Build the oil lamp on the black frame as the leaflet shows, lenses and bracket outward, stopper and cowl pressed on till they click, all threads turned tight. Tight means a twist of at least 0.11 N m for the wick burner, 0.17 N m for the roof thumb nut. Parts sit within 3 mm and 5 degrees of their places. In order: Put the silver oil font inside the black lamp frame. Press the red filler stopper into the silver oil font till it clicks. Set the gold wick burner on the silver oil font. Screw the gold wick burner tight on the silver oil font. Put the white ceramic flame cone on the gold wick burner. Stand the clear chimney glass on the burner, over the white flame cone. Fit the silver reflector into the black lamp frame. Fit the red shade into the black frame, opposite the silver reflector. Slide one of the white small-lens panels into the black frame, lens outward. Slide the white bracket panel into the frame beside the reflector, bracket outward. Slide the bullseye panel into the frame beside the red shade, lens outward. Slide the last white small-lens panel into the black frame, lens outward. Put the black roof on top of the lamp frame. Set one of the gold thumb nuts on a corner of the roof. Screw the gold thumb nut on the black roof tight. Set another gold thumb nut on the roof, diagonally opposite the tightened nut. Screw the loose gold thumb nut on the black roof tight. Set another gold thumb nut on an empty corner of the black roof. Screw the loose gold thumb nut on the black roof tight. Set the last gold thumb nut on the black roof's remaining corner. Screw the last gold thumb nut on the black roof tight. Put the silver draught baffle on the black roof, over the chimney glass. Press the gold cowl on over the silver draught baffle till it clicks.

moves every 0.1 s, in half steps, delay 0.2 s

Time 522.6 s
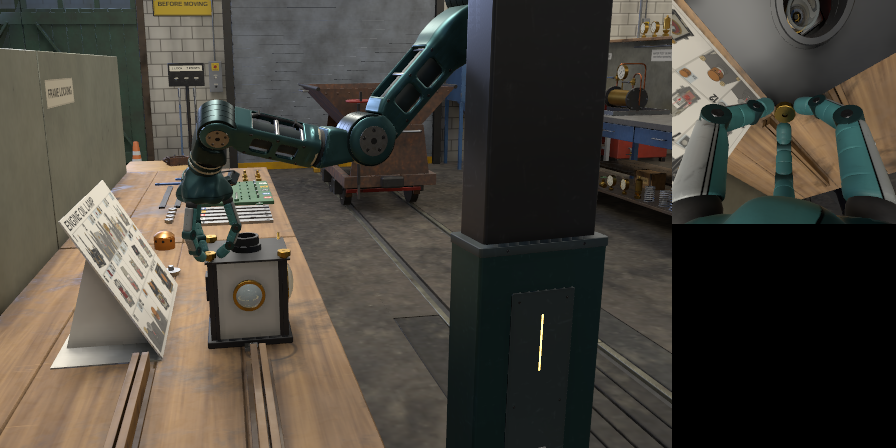C514 R439583543501600500574499433027t500478651i519511652m481511652e514537552

R501500503500392500500m499501500
R499500502499432502500t500499500
R500500500499476502500t500499500
Ri501500500
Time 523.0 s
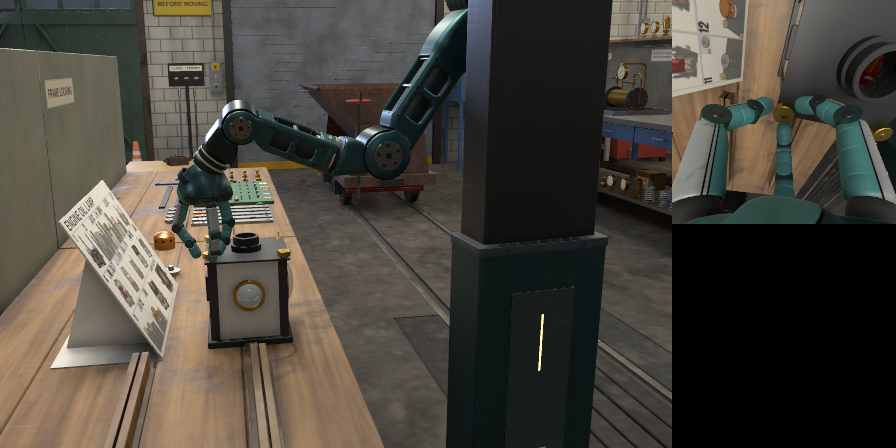C514 R439583543500600501600500499029t500477652i520512653m480512652e519542558

hold
hold
hold
hold
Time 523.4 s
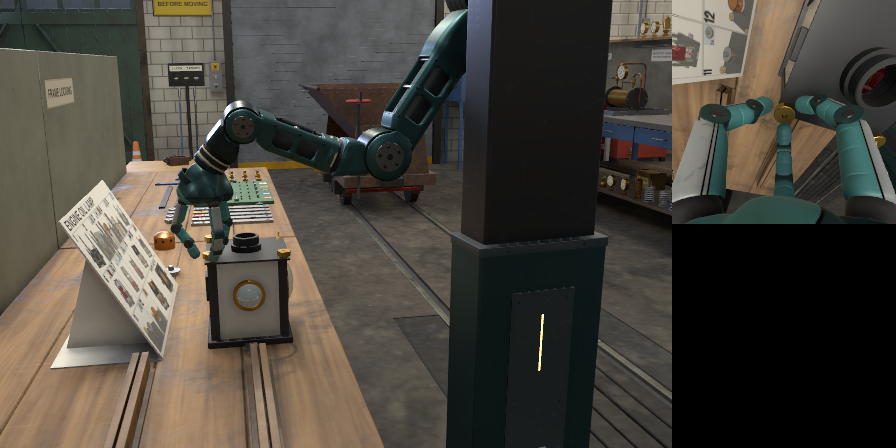C514 R439583543500600500600500500030t500477652i521512653m480512652e519542558

R502502501
hold
hold
hold
R500498500500504500500t500504500i495497500m504498500
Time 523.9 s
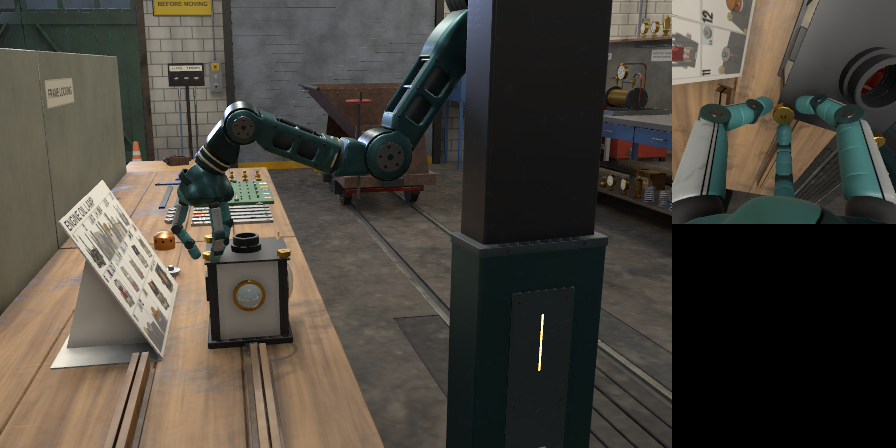C514 R440583543500600500600500500030t500477652i521512653m480512652e519542558

R500498500498508499500
R500500500500512500500t500505500m504498500
R499500502500522500500t500502499i497498498m503498499
R500500500500560500500t500506497i491495495m509495495
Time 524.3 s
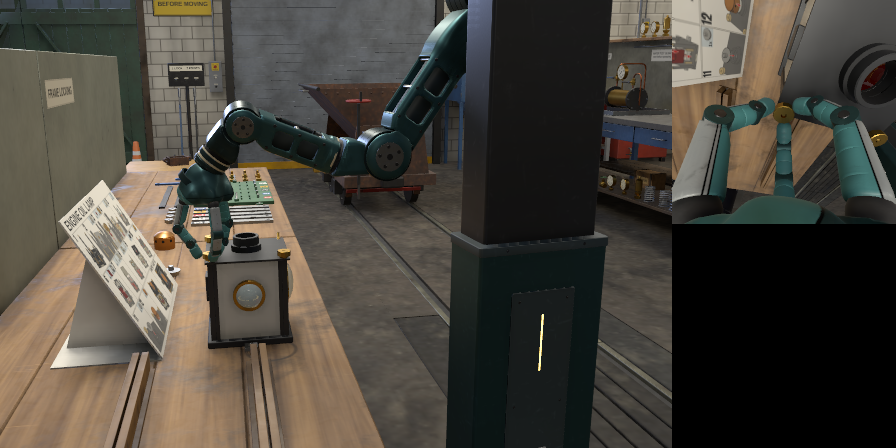C514 R440583543500600500600500495023t500480652i517510653m482510653e519542558

R500502500501598498500t500510496i487492493m513492493
R500500500500614500500t500510496m514492493
R498498499502618501500t500511495i487492493m515491492
R498500499503616499500t500512494i485492492m517490491
